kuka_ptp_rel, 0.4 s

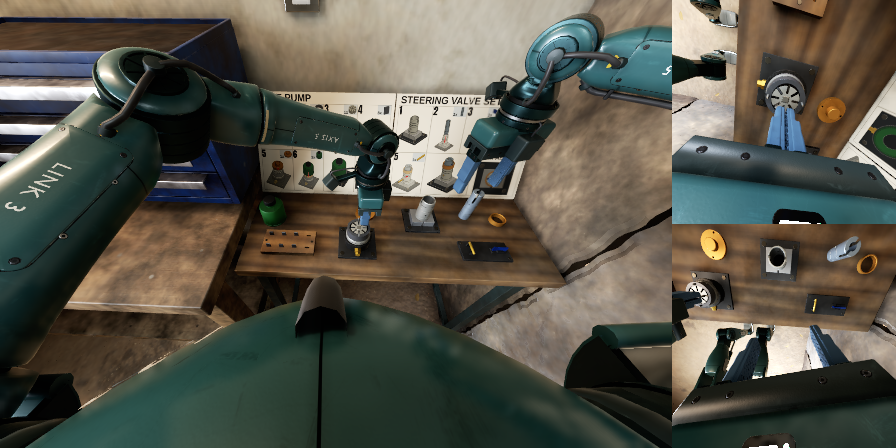R joints 118 61 -112 107 -76 89 -148, 430 -294 244, -1 1 -100, 21 -98 -1, 70. L joints 100 -9 -118 68 -69 67 -24, 463 -91 106, 0 0 -100, 100 -8 0, 2. Torso joints 427. Base. Head -3 51. Camera 106 -3 530, 63 -3 -78, -5 -100 0

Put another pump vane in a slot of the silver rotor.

R: PTP_REL {A1 -0.02, A2 -0.03, A3 0.00, A4 -0.05, A5 0.01, A6 0.00, A7 -0.02}
L: PTP_REL {A1 -0.59, A2 -0.34, A3 -0.18, A4 -0.52, A5 -0.27, A6 -0.22, A7 -0.52}
L: GRIP(0.0)
